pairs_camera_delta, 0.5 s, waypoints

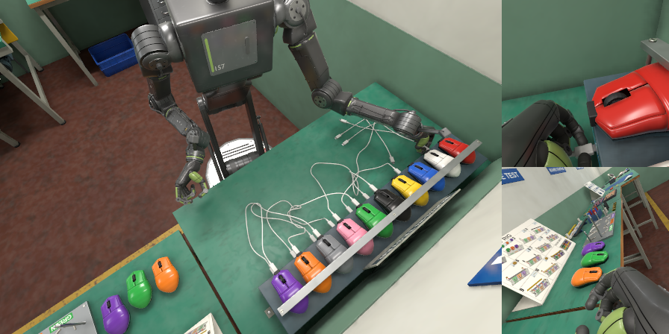R -176 115 805, 50 86 -10, -86 47 -20, 10, tips 17 29 107, 18 65 108, 6 43 74, -10 40 66, -22 39 59. L 669 -66 938, 38 71 60, -71 64 -30, 1, tips 15 -36 106, 18 -59 109, 7 -45 63, -10 -43 56, -22 -42 51. Base. Camera 855, -5 -48 -87

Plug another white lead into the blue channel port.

R: position x=+0 y=+0 z=+0 grip=+1 thumb thumb_x=+0 thumb_y=-1 thumb_z=-1 index index_x=+0 index_y=+0 index_z=+0 middle middle_x=+0 middle_y=+0 middle_z=+0 ring ring_x=+0 ring_y=+0 ring_z=+0 little little_x=+0 little_y=+0 little_z=+0 | L: position x=+0 y=+2 z=+0 rotation rx=+0.0 ry=+0.0 rz=+0.1 grip=+15 thumb thumb_x=+1 thumb_y=+9 thumb_z=+1 index index_x=-1 index_y=-10 index_z=-1 middle middle_x=+0 middle_y=+1 middle_z=+6 ring ring_x=+0 ring_y=+2 ring_z=+6 little little_x=+0 little_y=+2 little_z=+5 | base forward=+0 left=+0 turn_left=+0.0
